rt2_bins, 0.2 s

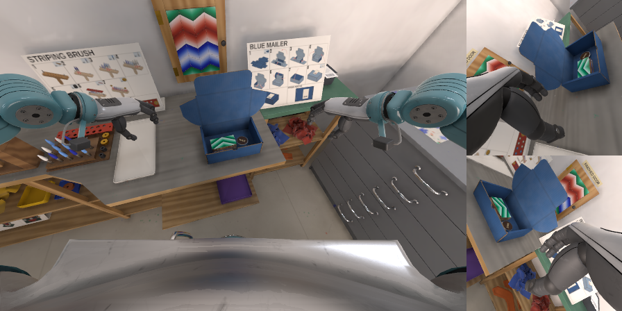R 440 -267 230, 18 -1 -98, 75 64 14, 56, tips 15 11 124, 22 82 126, 4 82 125. L 438 272 231, 19 0 -98, -75 64 -15, 62, tips 15 -8 125, 21 -85 126, 4 -85 125. Base. Head 0 57. Camera 114 0 582, 54 0 -84, 0 -100 0

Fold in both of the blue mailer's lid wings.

0 128 128 128 128 128 128 106 128 128 128 128 128 128 128 128 128 128 128 128 128 128 128 90 128 128 128 128 128 128 128 128 128 142 88 148 128 128
